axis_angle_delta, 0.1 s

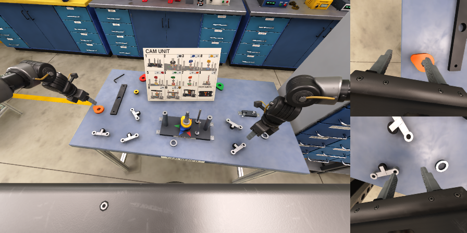R 396 -378 931, 1 0 -100, 52 -86 0, 56. L 619 513 904, 27 -9 -96, -29 -96 0, 74. Base. Head 0 57. Camera 111 4 1522, 54 0 -84, 0 -100 0

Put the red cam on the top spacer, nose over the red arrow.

right position: 0.5 -0.3 -0.4; rotation: 0.15 0.86 -0.49 0.5
left position: 0.7 -0.5 -0.3; rotation: 0.40 0.91 -0.10 0.5
base: 4.7 -0.2 -5.5
